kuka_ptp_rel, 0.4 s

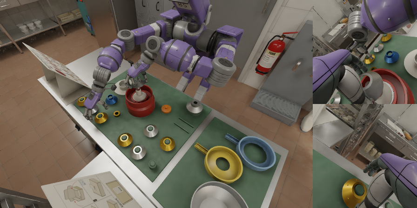R joints 123 21 -101 51 76 -52 39, 749 -146 928, 1 0 -100, 100 -1 1, 86, tips 15 -4 124, 24 97 126, 6 97 125, -10 40 66. L joints 130 24 -81 103 70 -79 56, 533 -41 1056, 1 -1 -100, -91 42 -1, 72, tips 15 1 125, 24 -86 126, 6 -86 125, -10 -40 63. Torso joints 377. Base. Camera 892 434 1585, -46 -44 -77, -66 75 -4

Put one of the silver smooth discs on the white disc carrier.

R: PTP_REL {A1 -2.88, A2 -0.65, A3 -0.09, A4 -1.14, A5 -1.77, A6 2.37, A7 0.84}
R: GRIP(85.8)
L: PTP_REL {A1 -3.32, A2 3.64, A3 2.16, A4 2.27, A5 -1.16, A6 5.11, A7 1.48}
L: GRIP(57.1)
